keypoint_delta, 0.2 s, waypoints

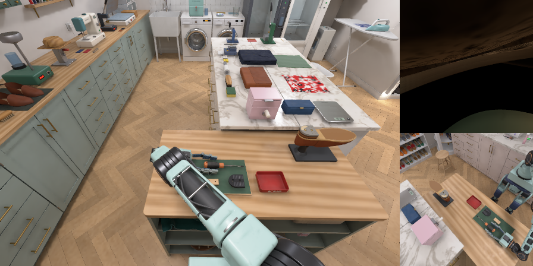R 68 735 531, 97 23 -2, 2 -1 100, 70. Base. Camera 765, 0 69 72, 100 0 0

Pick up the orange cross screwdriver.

R499504500501499500501499500 B500500500
